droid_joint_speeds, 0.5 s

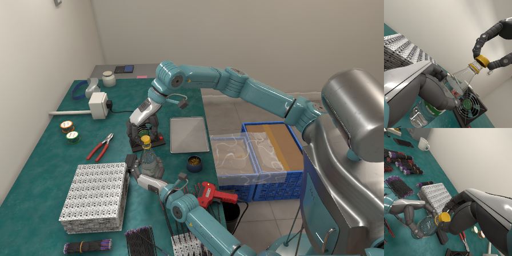R joints 122 36 -78 71 -95 76 -166, 703 -211 232, 0 0 -100, 92 38 0, 24, tips 15 26 124, 24 64 125, 6 66 125. L joints 75 -8 -58 53 23 -4 108, 706 -214 122, 8 -100 0, -100 -8 -1, 49, tips 15 -14 124, 21 -77 125, 4 -78 125. Torso joints 113. Camera 602 406 780, -6 -77 -64, -100 7 1

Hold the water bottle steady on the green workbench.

[-0.03, 0.01, -0.01, 0.04, -0.02, -0.03, 0.02, 0.91, 0.000, 0.000, 0.000, 0.000, 0.000, 0.000, 0.000, 0.000, 0.000, 0.00, 0.00, 0.00, 0.00, 0.00, 0.00, 0.00, 0.65, 0.000, 0.000, 0.000, 0.000, 0.000, 0.000, 0.000, 0.000, 0.000, 0.000]
